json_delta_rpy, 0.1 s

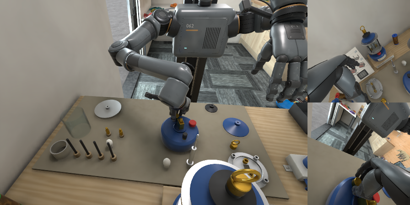R 498 -124 91, 1 0 -100, -90 43 0, 26, tips 17 26 123, 25 68 124, 6 68 124, -13 40 66. L 602 80 339, 0 0 -100, -100 0 0, 96, tips 17 13 122, 29 -106 123, 6 -107 125, -18 -107 121. Base. Camera 952 -176 562, -75 -7 -66, -8 100 -2

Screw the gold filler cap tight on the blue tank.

{"right": {"position": {"x": -0.6, "y": -0.1, "z": 0.8}, "middle": {"middle_x": 0.0, "middle_y": 1.5, "middle_z": -0.2}}}
